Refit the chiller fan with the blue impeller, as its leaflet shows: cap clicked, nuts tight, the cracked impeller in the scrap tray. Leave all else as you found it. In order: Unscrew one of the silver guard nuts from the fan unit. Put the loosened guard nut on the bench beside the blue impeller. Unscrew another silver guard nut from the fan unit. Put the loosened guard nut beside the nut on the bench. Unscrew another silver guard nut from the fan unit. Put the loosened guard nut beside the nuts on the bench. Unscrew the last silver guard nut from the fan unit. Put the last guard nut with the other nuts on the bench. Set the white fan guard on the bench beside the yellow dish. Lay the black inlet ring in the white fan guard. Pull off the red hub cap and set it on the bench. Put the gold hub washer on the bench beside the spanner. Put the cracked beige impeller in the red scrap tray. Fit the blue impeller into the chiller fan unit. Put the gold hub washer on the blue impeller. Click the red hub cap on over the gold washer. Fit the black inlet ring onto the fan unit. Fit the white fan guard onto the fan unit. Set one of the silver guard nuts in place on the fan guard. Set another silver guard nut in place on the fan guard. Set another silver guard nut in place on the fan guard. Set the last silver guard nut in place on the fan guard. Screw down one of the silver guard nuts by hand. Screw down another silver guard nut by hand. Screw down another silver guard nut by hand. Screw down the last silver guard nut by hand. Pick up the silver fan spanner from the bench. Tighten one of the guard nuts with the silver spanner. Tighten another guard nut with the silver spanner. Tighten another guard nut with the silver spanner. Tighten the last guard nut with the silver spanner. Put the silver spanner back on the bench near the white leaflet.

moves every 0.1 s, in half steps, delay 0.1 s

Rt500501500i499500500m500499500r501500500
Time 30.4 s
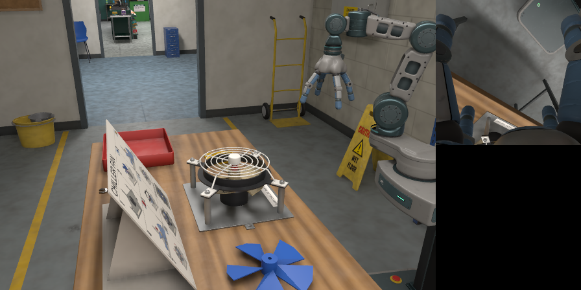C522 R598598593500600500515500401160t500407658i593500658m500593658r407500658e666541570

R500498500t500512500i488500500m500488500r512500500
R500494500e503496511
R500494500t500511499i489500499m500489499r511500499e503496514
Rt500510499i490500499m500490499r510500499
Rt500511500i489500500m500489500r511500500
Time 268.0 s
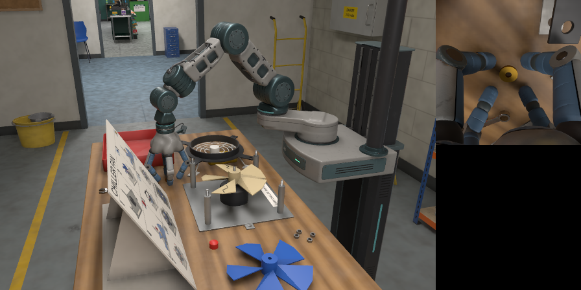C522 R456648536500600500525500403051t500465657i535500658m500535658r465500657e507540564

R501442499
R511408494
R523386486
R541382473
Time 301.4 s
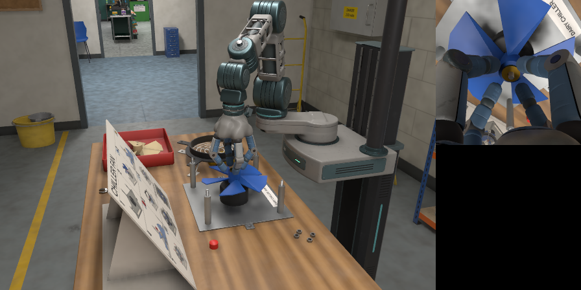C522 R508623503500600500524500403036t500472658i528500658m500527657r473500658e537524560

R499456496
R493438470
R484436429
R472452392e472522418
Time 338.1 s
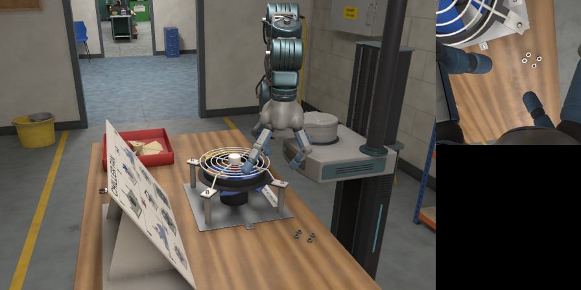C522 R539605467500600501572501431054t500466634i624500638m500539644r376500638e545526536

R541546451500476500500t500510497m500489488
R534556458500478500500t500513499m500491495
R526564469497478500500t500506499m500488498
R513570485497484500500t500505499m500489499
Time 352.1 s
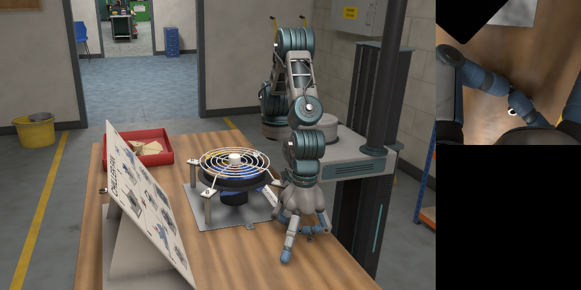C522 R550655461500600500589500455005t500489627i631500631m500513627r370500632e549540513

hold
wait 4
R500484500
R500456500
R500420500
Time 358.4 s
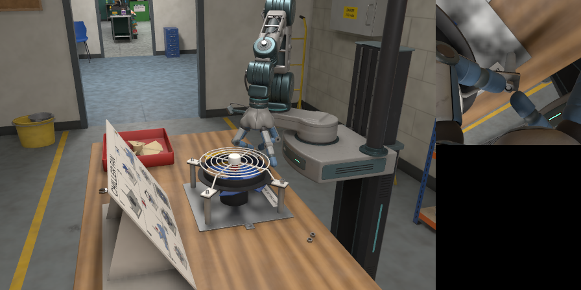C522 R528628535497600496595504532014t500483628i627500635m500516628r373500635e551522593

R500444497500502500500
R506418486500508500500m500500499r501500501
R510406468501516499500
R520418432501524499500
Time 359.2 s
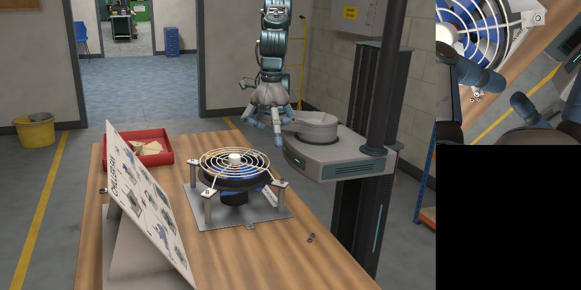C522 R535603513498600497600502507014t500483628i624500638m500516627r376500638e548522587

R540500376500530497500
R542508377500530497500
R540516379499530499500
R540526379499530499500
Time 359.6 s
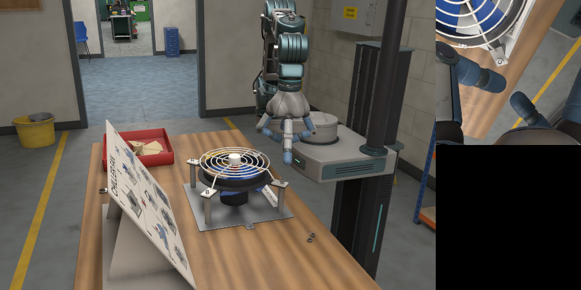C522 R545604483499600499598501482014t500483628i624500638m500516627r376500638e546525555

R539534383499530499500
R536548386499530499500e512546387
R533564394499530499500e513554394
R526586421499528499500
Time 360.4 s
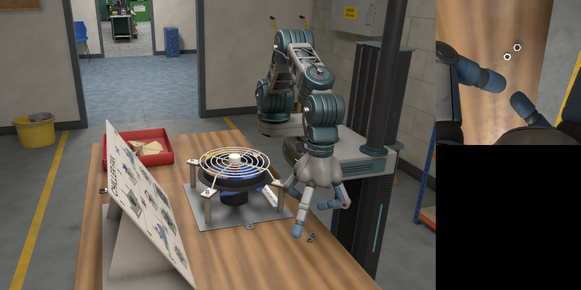C522 R555636451500600501586500449014t500483628i624500638m500516627r376500638e550543518

R497558503
R499530501
hold
R499502501
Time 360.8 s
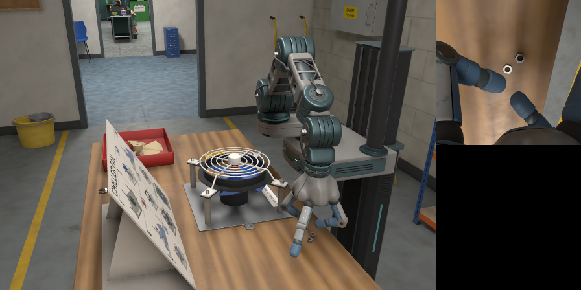C522 R555643452500600500586500449014t500483628i624500638m500516627r376500638e550546516

hold
R500500500
R500514500500498500500
R499540499500496500500
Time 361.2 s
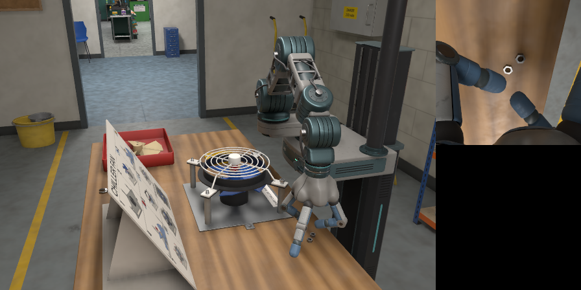C522 R555644452500600500586500449014t500483628i624500638m500516627r376500638e550546516

R497556500500494500500
R499556501
R499538501500500500500
R500516500
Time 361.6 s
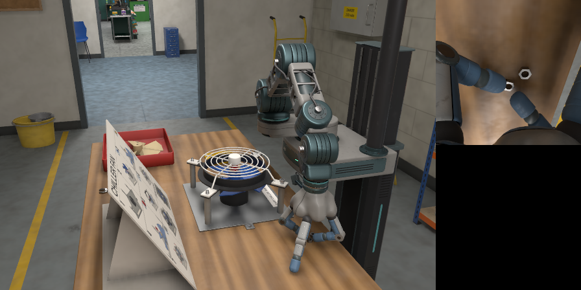C522 R555654452500600500588500452014t500483628i624500638m500516627r374500636e550550513

hold
hold
Rr504500504
Rt500505499m500495500
Rr503500503
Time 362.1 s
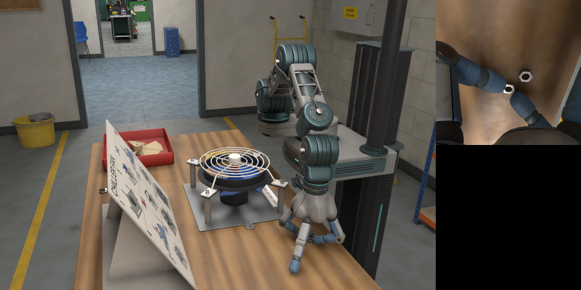C522 R555655451499600498588500452014t500483628i624500638m500516627r373500635e550550513

Rt500505500
Rt500501500m500500501
Rt500501498i498500502m500497497r505500505
Ri495500504r506500506
Rt500502499i494500505m500496497
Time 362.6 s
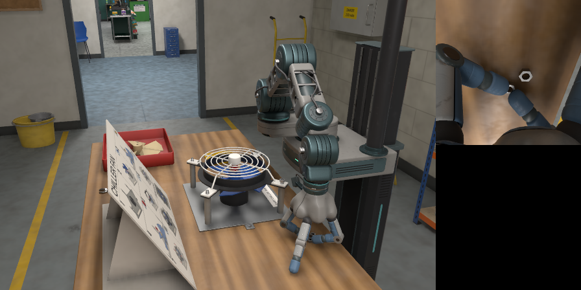C522 R555655451499600498588500452006t500488627i624500638m500513627r373500635e550550513

Ri494500505r507500507
Rt500502499r507500507
Rm500496498
Rt500503498i494500505m500496497r507500507
Ri493500505m500495496
Ri506500494r497500497
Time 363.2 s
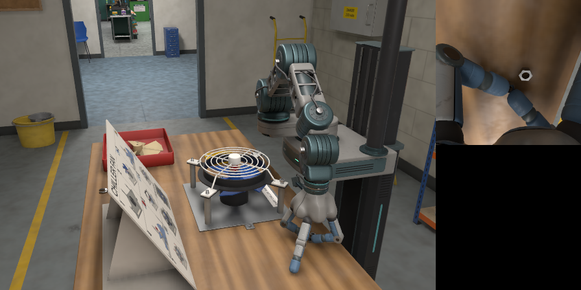C522 R555655451499600498587500451005t500488627i621500640m500512627r374500636e550550513

Ri507500493
Ri506500495
Ri502500498m500497497r497500497
hold
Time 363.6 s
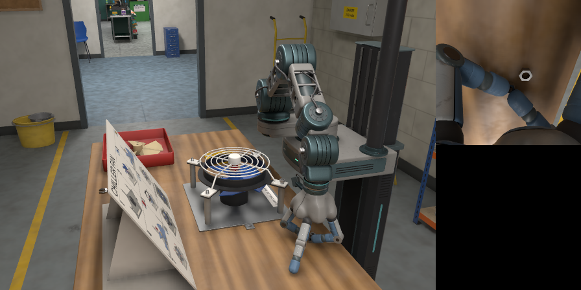C522 R555655451500600499587500451005t500488627i627500635m500512627r371500633e550550512

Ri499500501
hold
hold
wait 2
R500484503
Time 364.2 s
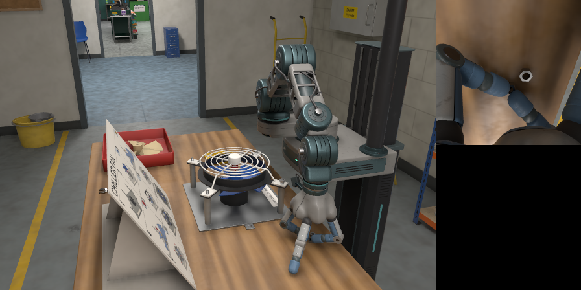C522 R555655451500600500587500452005t500489626i626500636m500513626r370500631e550551512

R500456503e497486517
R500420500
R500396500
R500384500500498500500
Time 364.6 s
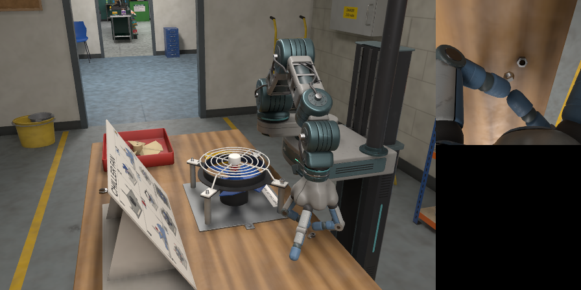C522 R555640452500600500587500451000t500491625i626500636m500510624r370500631e550545517

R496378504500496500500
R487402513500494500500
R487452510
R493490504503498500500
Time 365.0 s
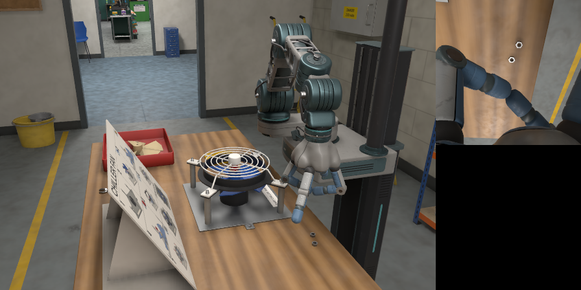C522 R553621453500600499589499454000t500491625i626500636m500509624r370500631e549538523

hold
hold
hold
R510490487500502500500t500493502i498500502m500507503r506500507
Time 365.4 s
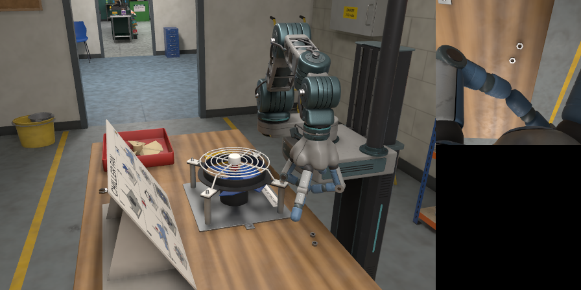C522 R553621453500600500589500455000t500491625i626500636m500509624r370500631e548538523

R519492476500504500500
R520530475500504500500t500494502i498500502
R516572482500504500500
R509588489500504500500
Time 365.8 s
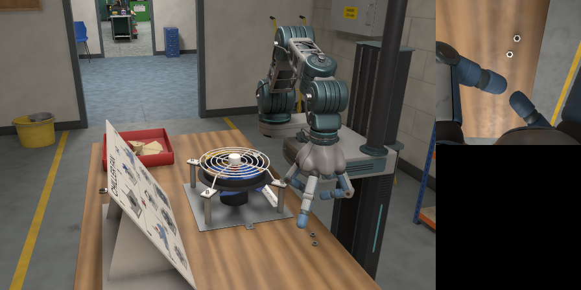C522 R556625449500600500588500453012t500484627i625500637m500516627r375500637e550539519

R506582494500506500500
R501568499
R500550500497504500500
R500526500
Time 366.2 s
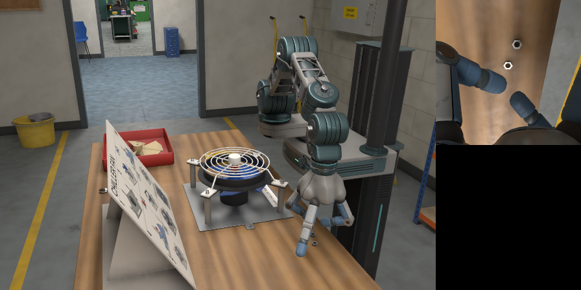C522 R557642448500600500586500449013t500484627i624500638m500516627r376500638e551546513

hold
R500500503500500500500
hold
R500500500
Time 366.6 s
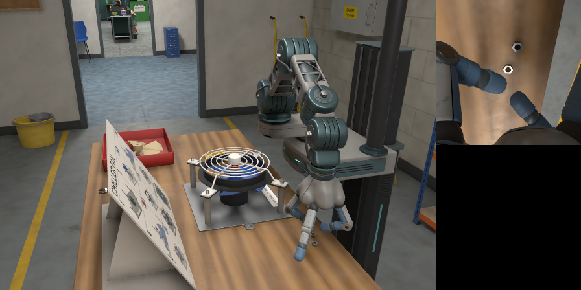C522 R557643448500600500586500449013t500484627i624500638m500516627r376500638e551546513

R500516500500488500500
R500542500500466500500
R500558500500462500500
R499556499500480500500
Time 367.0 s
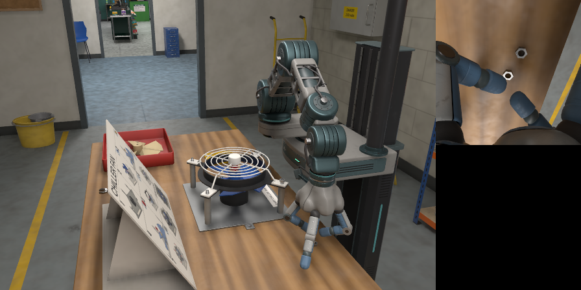C522 R557649448500600500593500462013t500484627i624500638m500516627r376500638e551548511

R500538500
R500516500500500500500
R499512501
Ri496500504r503500503
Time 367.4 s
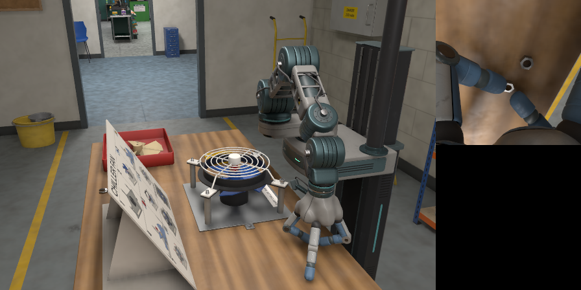C522 R557655448500600499594500467013t500484627i628500634m500516627r373500635e551551509

hold
Rt500505500m500495500
Ri496500504
Rt500505500
Rt500505500m500495500
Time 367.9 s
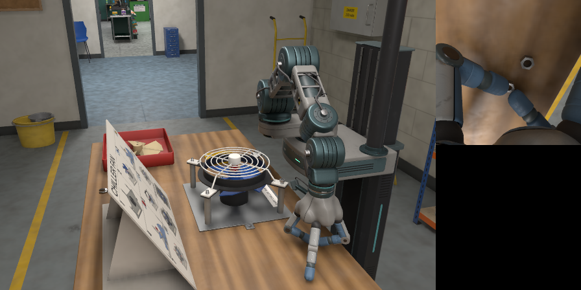C522 R557655448500600499594500467005t500488627i628500634m500512627r373500635e551551509

Rt500500499m500499500
Rt500502497i494500505m500496496r504500504
Rt500504495i494500506m500493493r507500507
Rt500506495m500491492
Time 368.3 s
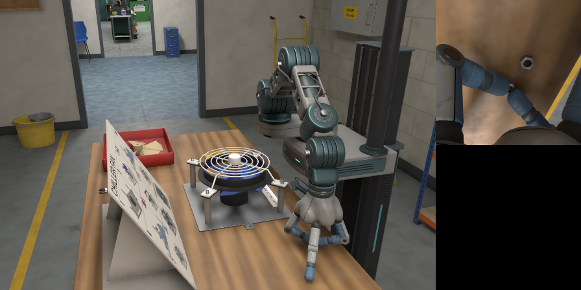C522 R557655448500600499594500467005t500488627i628500634m500512628r374500636e551551509

Ri493500507
Ri494500506m500491491r507500507
Ri493500507
hold
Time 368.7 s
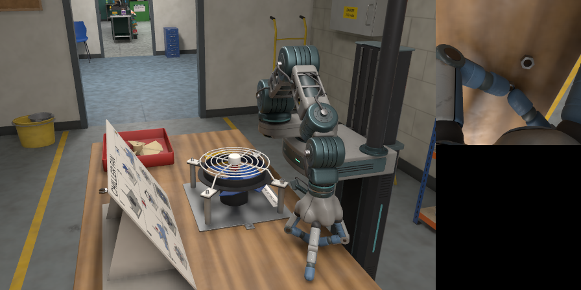C522 R557654448500600499594500467004t500489627i628500634m500512628r374500636e551551509

hold
Rt500505496i503500497m500494495r497500497
hold
hold
Rr498500497
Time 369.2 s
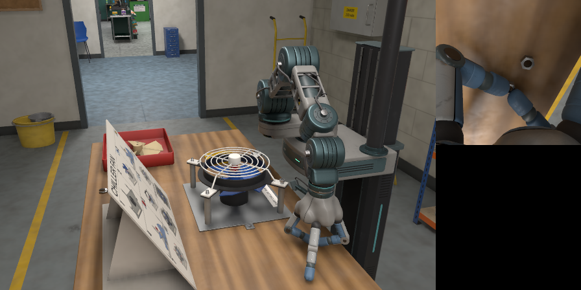C522 R557655448500600499594500467004t500489627i630500632m500512627r372500634e551551509

hold
Rm500497498
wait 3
R501484501
R501458501e498488518
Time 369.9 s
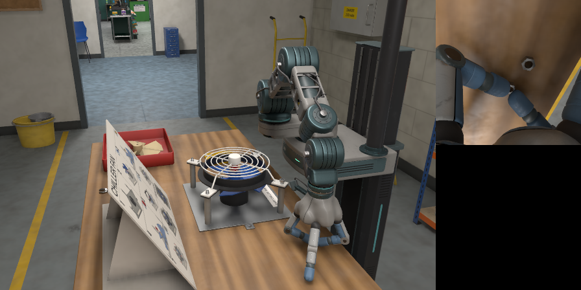C522 R557655448500600500595500468005t500490626i630500631m500513627r370500632e551551509

R500420500m500495496
R499394501
R497380500
R494378506500496500500
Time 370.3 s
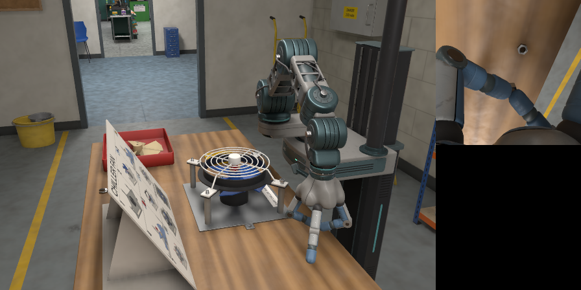C522 R557637448500600500595500467003t500492624i630500631m500514629r370500632e551543515

R473388527500492500500
R446404551501488499500
R423426570501486499500
R415444579501486499500
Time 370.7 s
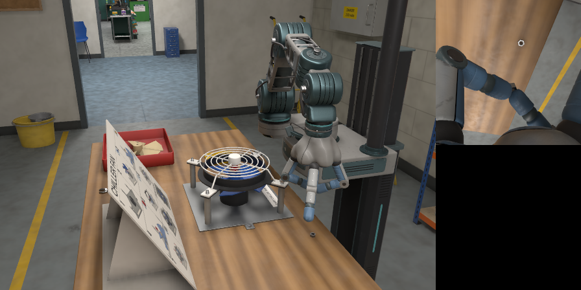C522 R549615455501600499596499474003t500492624i630500631m500514630r370500632e546534529

R412458584501484499500
R410466586501484499500
R407472586500486500500
R407476586500486500500
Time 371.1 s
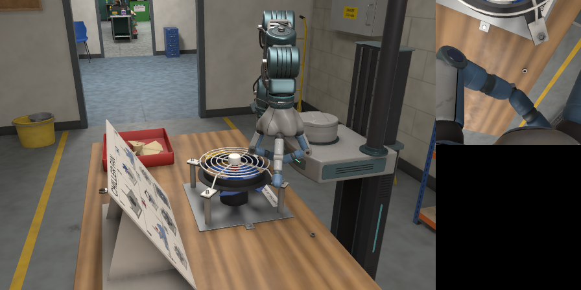C522 R533607470502600499599498484003t500492624i630500631m500514630r370500632e541530542

R406482587501486499500
R406488587500486497500
R406494587499486499500
R407498588500486500500
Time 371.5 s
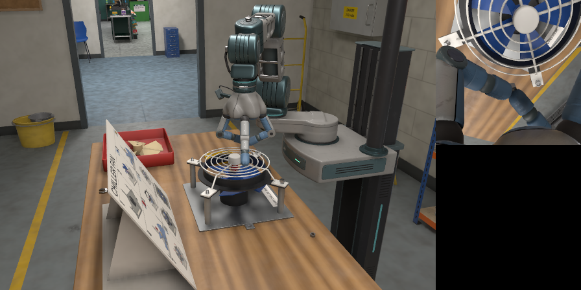C522 R510603491503600498600497496003t500492624i630500631m500514630r370500632e535527560

R407506588500486500500
R407514586500486500500e476510541
R409526584500486500500
R416538580500486500500
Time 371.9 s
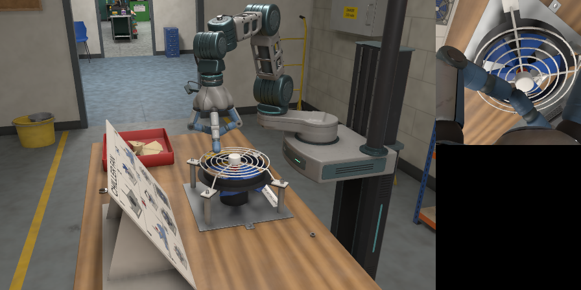C522 R490605510504600498600496507003t500492624i630500631m500514630r370500632e530528569

R435556562499486499500
R456568541497488500500
R479566521499492501500
R494552506
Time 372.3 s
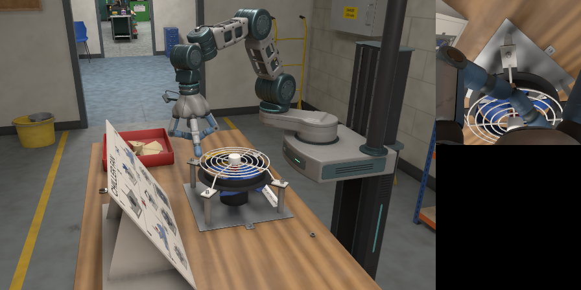C522 R479615521505600497599495516003t500492624i630500631m500514630r370500632e525531571

R501530499
hold
hold
hold
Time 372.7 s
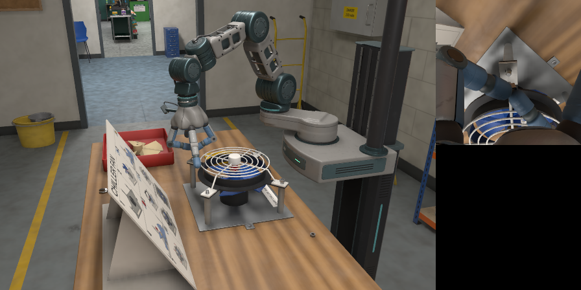C522 R478622522505600497598496518003t500492624i630500631m500514630r370500632e524532570

hold
hold
R500500500
R500502500
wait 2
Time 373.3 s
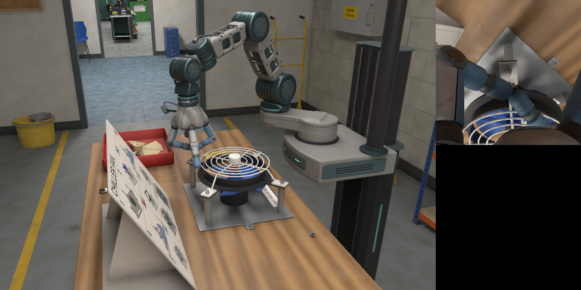C522 R478623522505600497598496518003t500492624i630500631m500514630r370500632e524532570

hold
R496516499
R493528499
R496522499
hold
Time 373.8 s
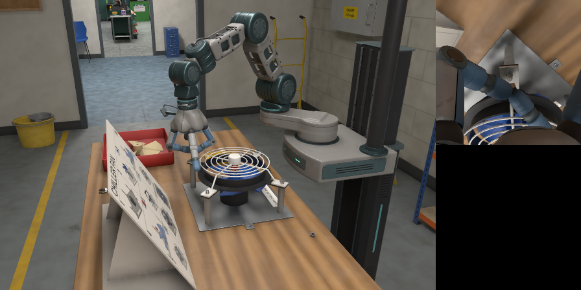C522 R477626522505600497598496518003t500492624i630500631m500514630r370500632e522534569

R501500501
hold
hold
R500500500
hold
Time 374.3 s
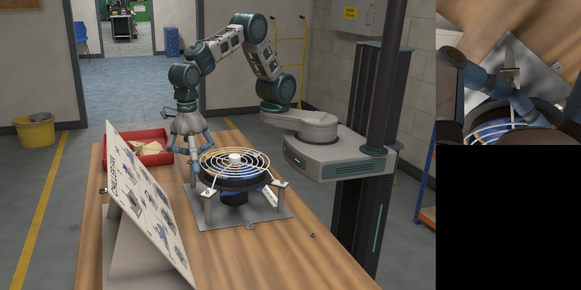C522 R477627522505600497598496518003t500492624i630500631m500514630r370500632e522533569

R499502501
R499504501
R500506500
R500506500
R500506500
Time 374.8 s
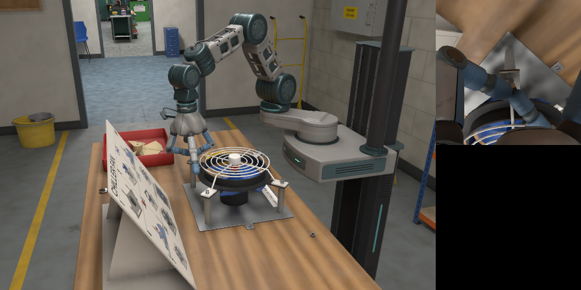C522 R477627522505600497598496518003t500492624i630500631m500514630r370500632e522534569

R500498500
R500496500
hold
hold
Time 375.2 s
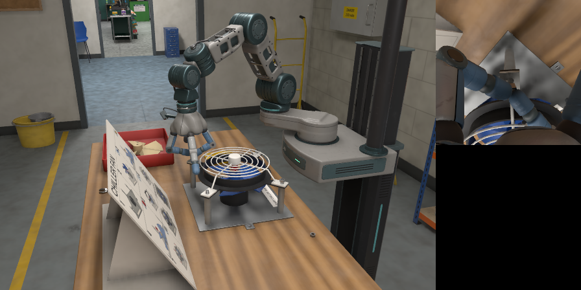C522 R477627522505600497598496518003t500492624i630500631m500515630r370500632e522534569

hold
hold
R500474500
R501446499
R513418487501506501500
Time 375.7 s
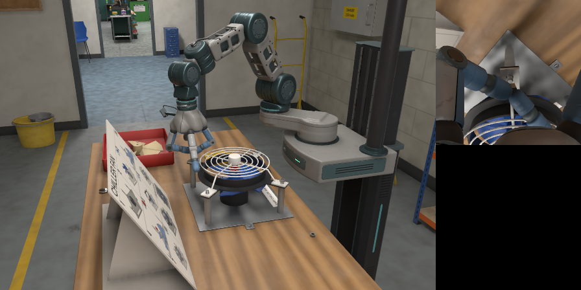C522 R477621522504600497598496518003t500492624i630500631m500515630r370500632e524532570

R530406473501512501500
R558418445503518500500
R583444424503520500500
R594468410503522500500
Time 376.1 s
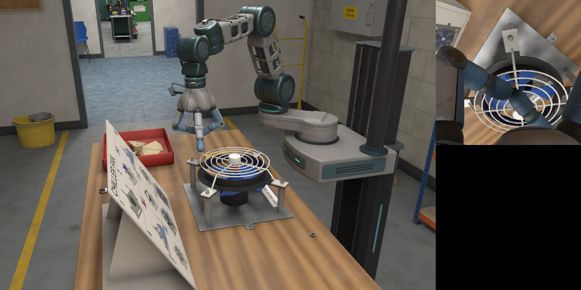C522 R488605512503600498600497506003t500492624i630500631m500515630r370500632e530528568

R598482409503522500500
R600492410501522499500
R598500409500522500500
R598506409500522500500
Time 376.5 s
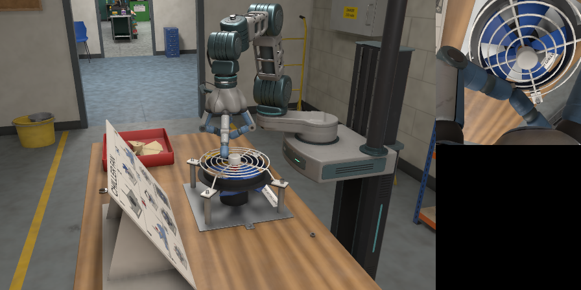C522 R509603492502600499599498488003t500492624i630500631m500515630r370500632e536527559

R600512407500522500500
R598518409501522501500
R598522412501522501500
R598528412500520500500e525524422
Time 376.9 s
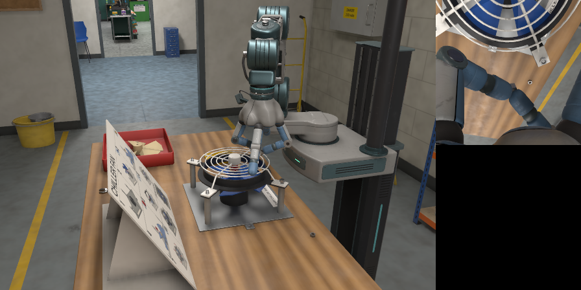C522 R527606475501600500597499474003t500492624i630500631m500515630r370500632e539528547

R594536413500520500500
R591546416500522500500
R588558419500522500500
R573578434499520501500
